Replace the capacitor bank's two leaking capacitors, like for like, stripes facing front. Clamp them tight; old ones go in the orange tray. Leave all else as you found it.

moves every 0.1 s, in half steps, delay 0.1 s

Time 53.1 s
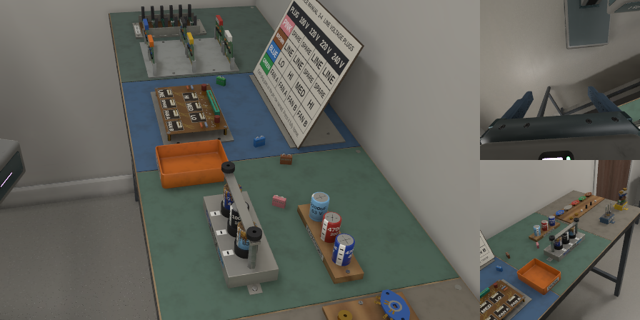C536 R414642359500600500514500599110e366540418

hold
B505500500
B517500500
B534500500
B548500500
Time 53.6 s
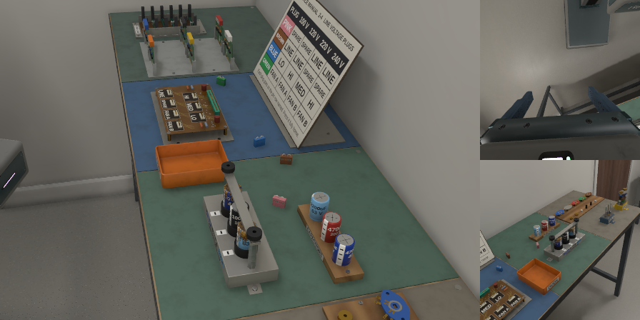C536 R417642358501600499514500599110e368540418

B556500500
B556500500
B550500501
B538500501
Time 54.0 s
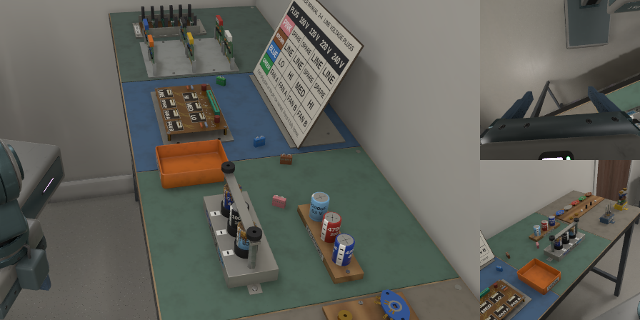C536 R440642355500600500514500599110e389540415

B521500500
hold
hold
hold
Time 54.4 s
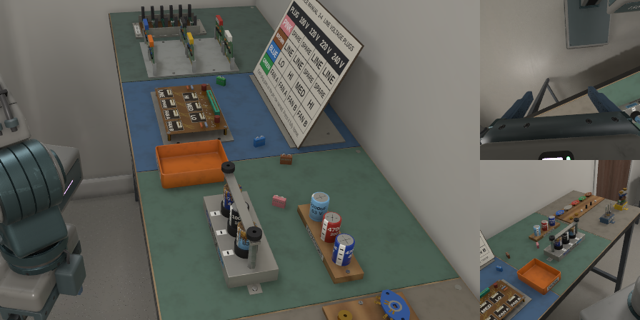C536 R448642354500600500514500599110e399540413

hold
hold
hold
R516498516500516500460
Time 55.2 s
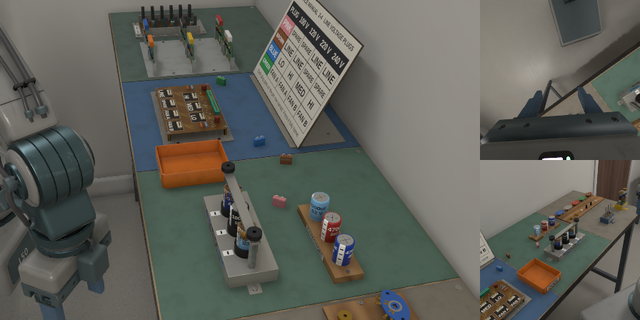C536 R456642362500600500541500591055e401540415

R593492585500586500500
R594494584500588500500
R592494585500588500500
R593492587500588500500
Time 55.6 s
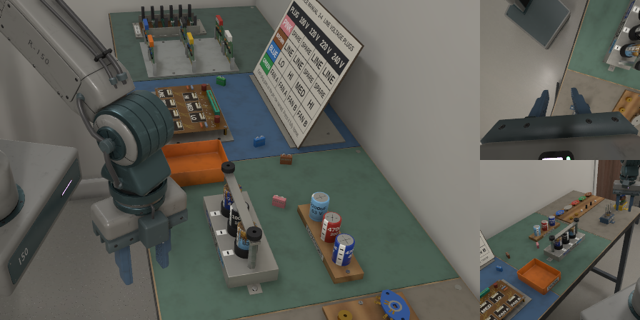C536 R475640379500600500585500552044e408540419

R593492587500588500500
R592494585500588500500
R592494585499588498500
R592496585499590498500
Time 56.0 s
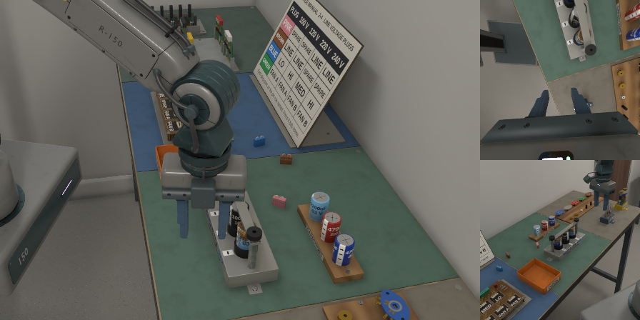C536 R494639397499600500600501494044e418543423

R588502581499590498500e559524519
R564518560500586500500
R539532535500578500500
R518536515500560500500
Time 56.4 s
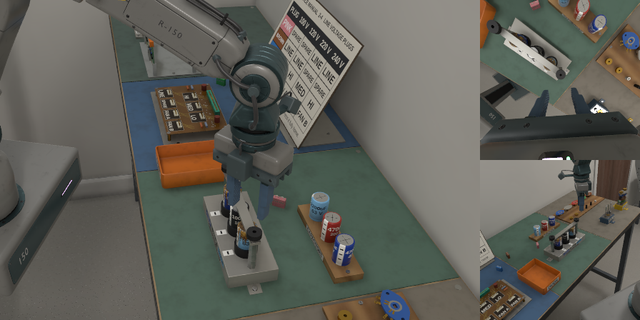C536 R509641411499600500578500438044e429547427

R506530506499540498500
R500518500499520498500
hold
hold
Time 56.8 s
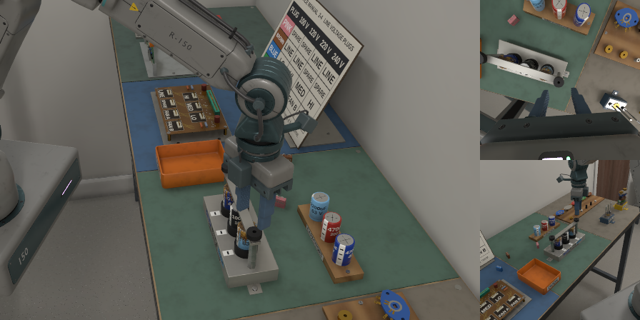C536 R511646412500600500560500420044e433549429

R500500500500500500500
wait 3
R502514503
R505530509502500499500
R508544509
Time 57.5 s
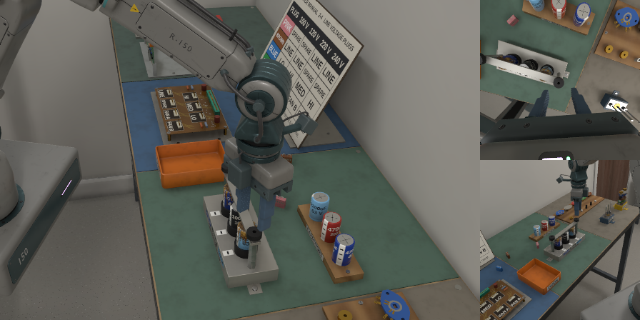C536 R511647413500600500560500420044e434550429

R507546508
R502542503
R501530502
R500516500
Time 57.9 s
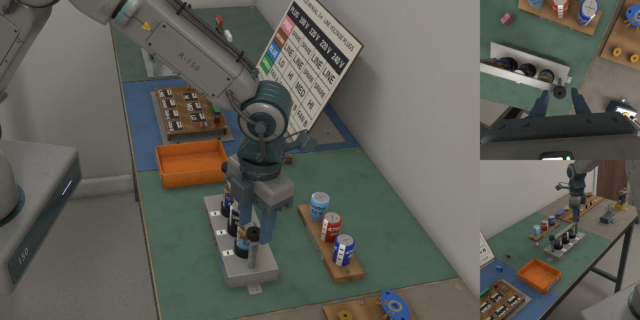C536 R512656414500600500560500420044e438552428

hold
hold
hold
R499500498500500500471
hold
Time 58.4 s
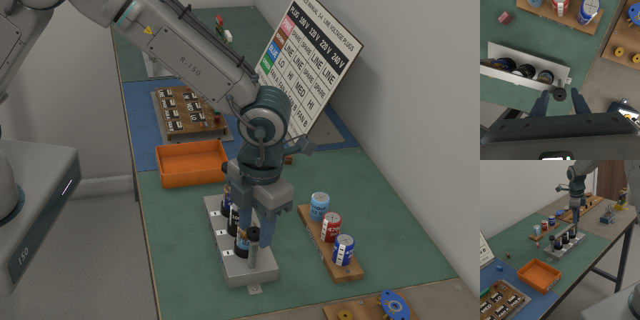C536 R512657414500600500560500420044e439553428

hold
hold
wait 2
R500500500500488500500
R500500500500470500500
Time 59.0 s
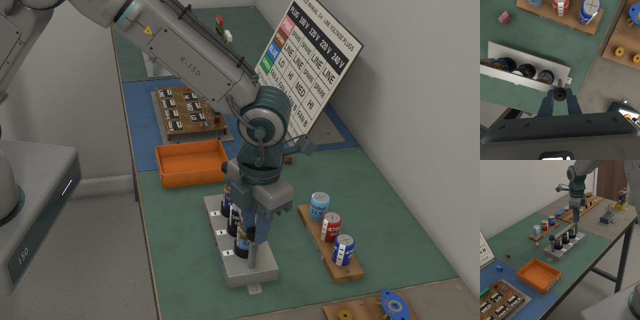C536 R512658414500600500561500421023e439553428

R500500500500436500500
R500500500500404500500e495502471
R500500500500386500500
R500500500500382500500
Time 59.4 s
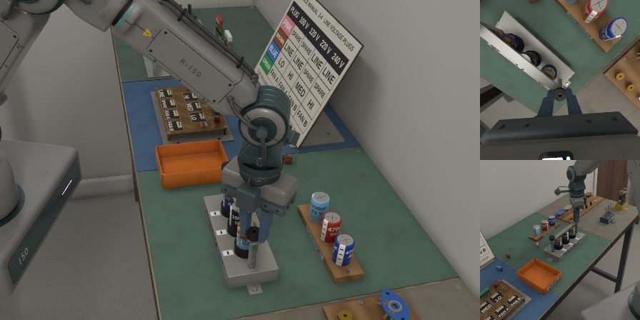C536 R512657414500600500591500459023e438553425

R502500499502384499500
R502500499502384499500
R502500499502384499500e494508465
R502500499502382499500
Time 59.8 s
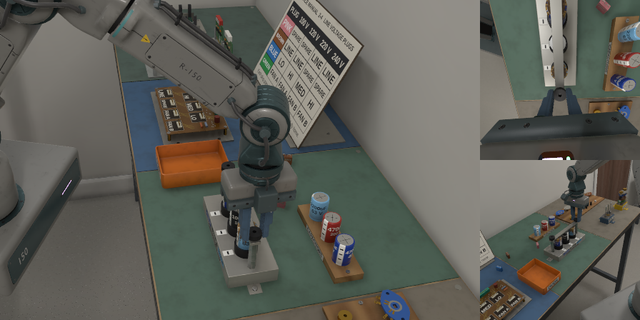C536 R512657414500600500592500539023e437554419

R502500499502382499500
R502500499502384499500
R502500499502384499500e495512459
R502500499502382499500
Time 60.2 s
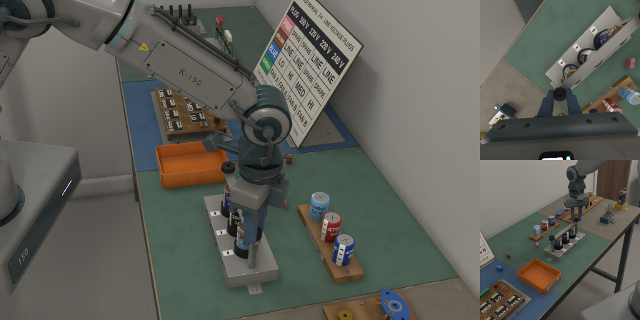C536 R512657414500600500544500590023e436556413

R502500499502382499500
R503500501503384501500
R503500501503384501500
R503500501503384501500e498522455
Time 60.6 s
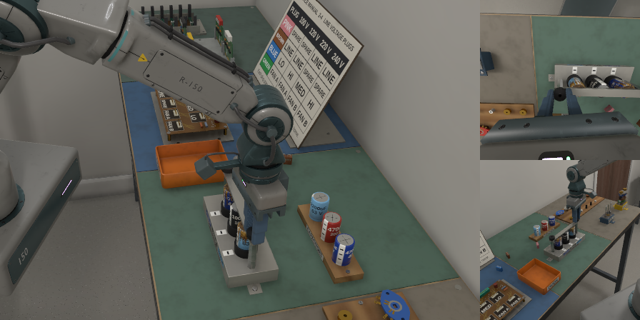C536 R512657414500600499455500589023e435558405

R503500501502382499500
R503500501503382501500
R503500501503382501500
R501500502503384501500e498530455
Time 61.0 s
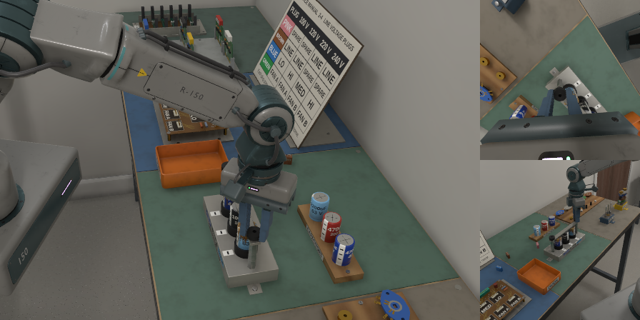C536 R512657414500600499404500528023e435562397

R501500502503384501500
R501498502503382501500
R501498502502382499500
R501498502502390499500e501536461
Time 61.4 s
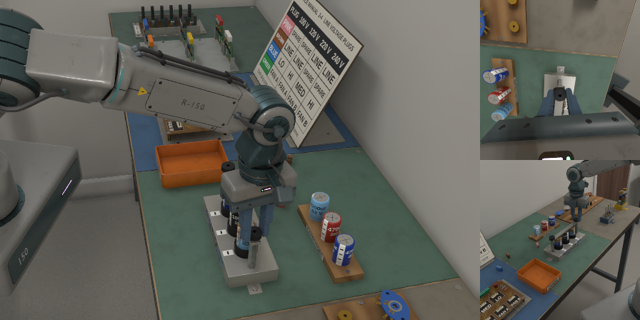C536 R512657414500600500414500449023e434568390

R501498502502430499500
R501498502502470499500
hold
hold
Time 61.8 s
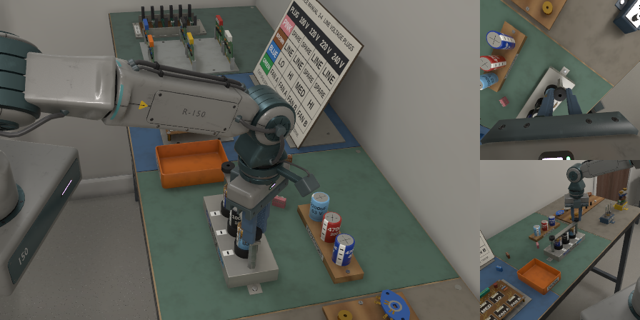C536 R512657414500600500442500419023e434573384

R500500500502514499511
R500500500502532499500
R500500500501566502500
R500500500501596502500
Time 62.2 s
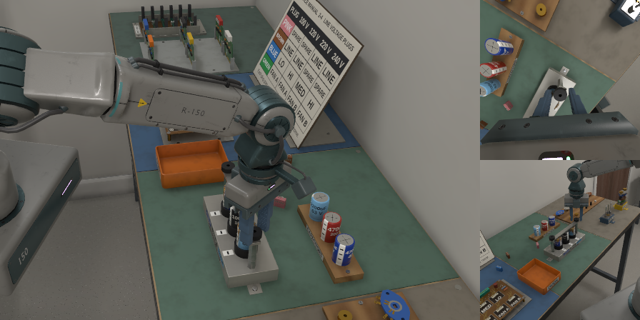C536 R512657414500600500435500424034e434572385

R501500502500614500500
R498500501498618501500e500470537
R498498501498618501500
R500500500500618500500
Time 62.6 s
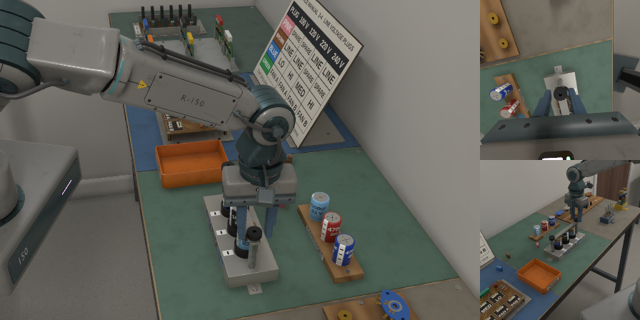C536 R512657414500600500400500498034e434566392

R499500498500618500500
R500500500500618500500e503480537
R500500500498618501500
R500500500498618501500
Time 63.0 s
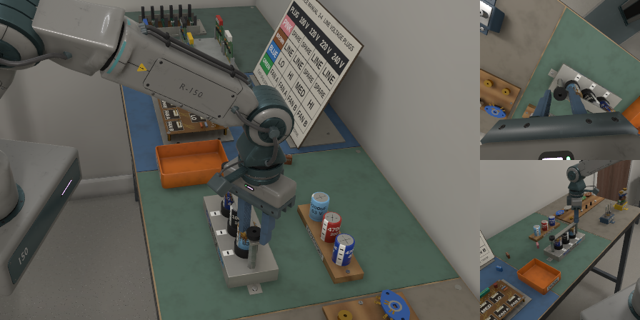C536 R512657414500600500423500564034e435561400

R500498500500618500500
R500498500500618500500e503486533
R500500500500620500500
R500500500500620500500
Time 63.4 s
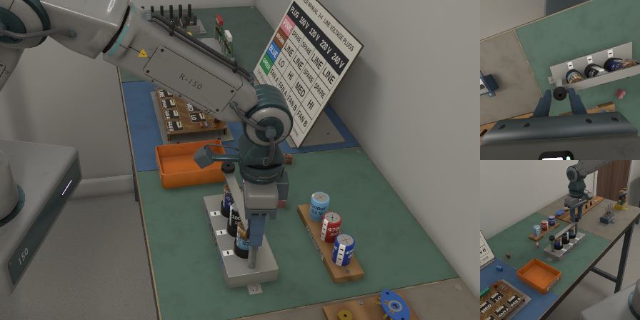C536 R512657414500600500506500600034e435557408

R500500500500618500500
R500500500500618500500
R500500500501618502500e505494529
R500500500501618502500
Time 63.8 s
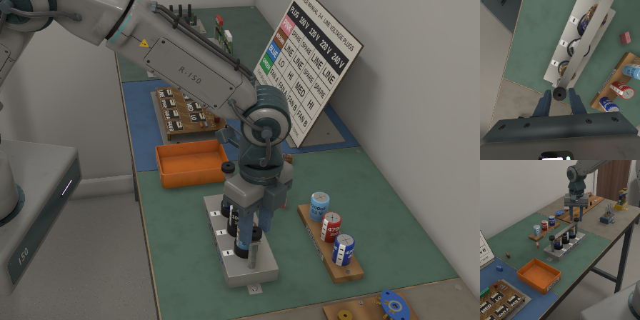C536 R512657414500600500571500570034e436555416

R499500498498618501500
R500500500498618501500
R499500503498618501500e504496528
R500500500500618500500
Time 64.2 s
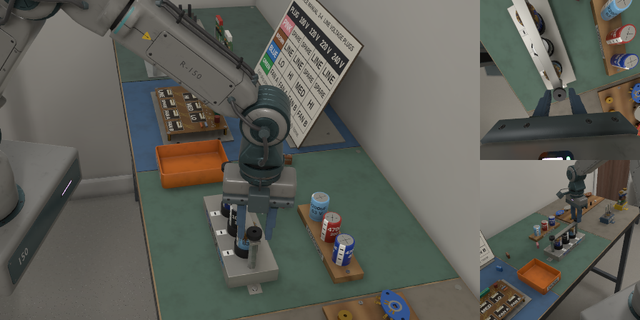C536 R512657414500600500599500485034e438554422

R499500498500618500500
R500498500500618500500
R500500500498618501500
R500500500498610501500
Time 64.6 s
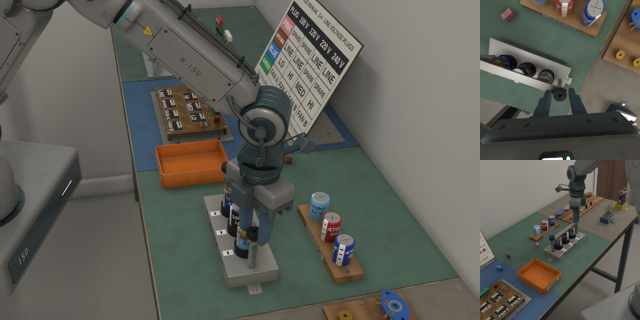C536 R512657414500600501556501417034e439553428

R500500500498572501500
R500500500500530500500
hold
hold
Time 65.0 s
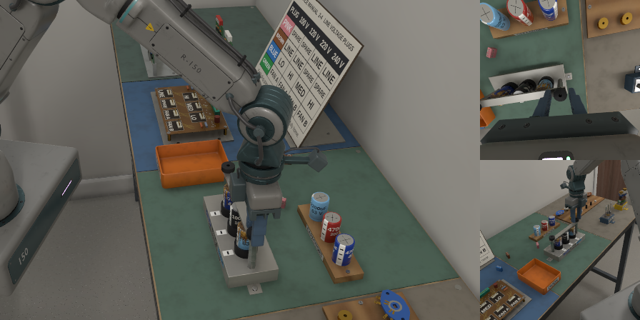C536 R512657414500600500516501401034e440553432

hold
R500498500500488500482
R500498500500470500500
R500498500500434500500e494498478
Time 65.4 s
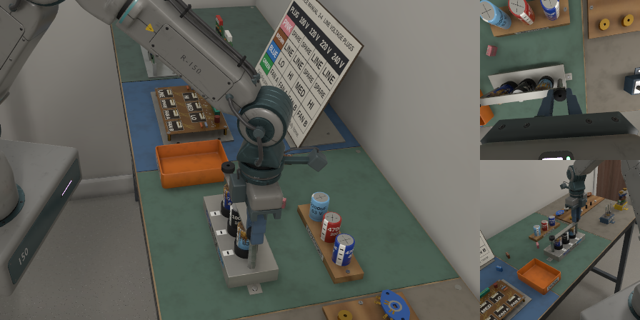C536 R512657414500600500521500402023e440553432

R500500500500404500500
R500500500502386499500
R500500500502382499490
R500500500502382499500
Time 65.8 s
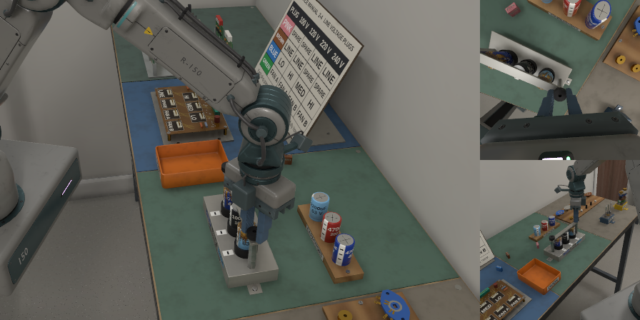C536 R512657414500600500577500437023e439553427

R500500500502382499500e492504466
R500500500502382499500
R502500499502380499500
R502500499502380499500
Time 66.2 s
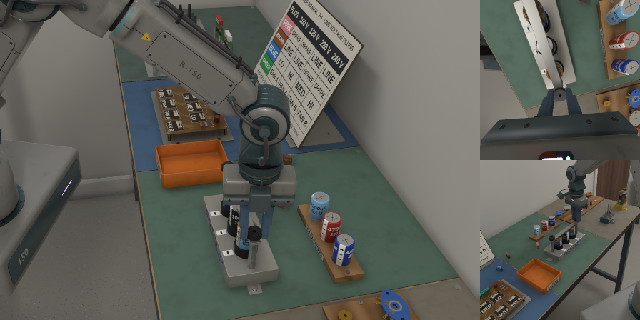C536 R512657414500600500599500514023e437554421

R502500499502382499500
R502500499503382501500e495508459
R502500499503382501500
R502500499503382501500
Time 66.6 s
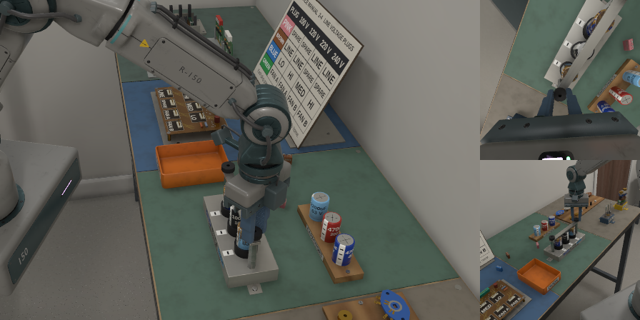C536 R512657414500600499556501583023e436555415

R502500499502382499500
R502500499502382499500e494516457
R502500499503382501500
R503500501503382501500
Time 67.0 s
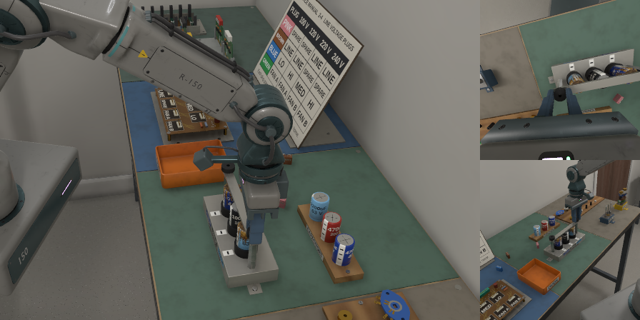C536 R512657414500600499488501599023e435557407

R503500501503380501500
R503500501503380501500
R501500502503382501500e497526454
R501500502503382501500
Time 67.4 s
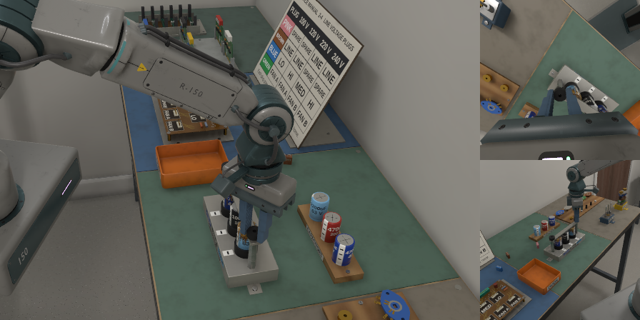C536 R512657414500600499418501558023e435561400

R501500502503382501500
R500500500503382501500
R500500500503382501500e500536456
R500500500503380501500
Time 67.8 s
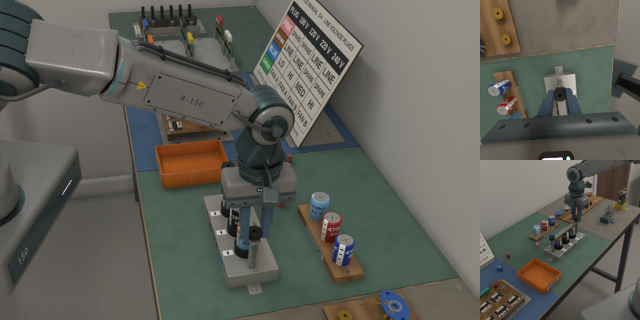C536 R512657414500600500405500469023e434566392

R500500500501388502500
R500500500501428502500
R500500500501470502500
hold
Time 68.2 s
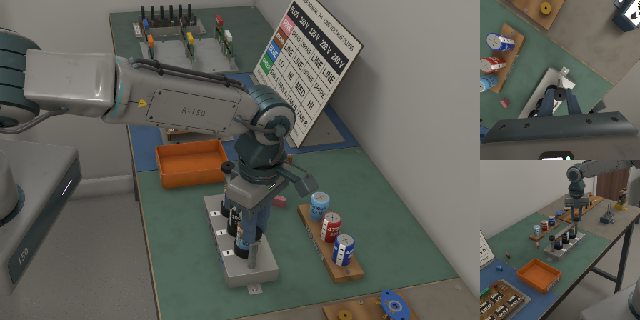C536 R512657414500600500441500419023e434572385

hold
R500500500500514500511
R500500500500530500500
R498500501501564502500e499486514
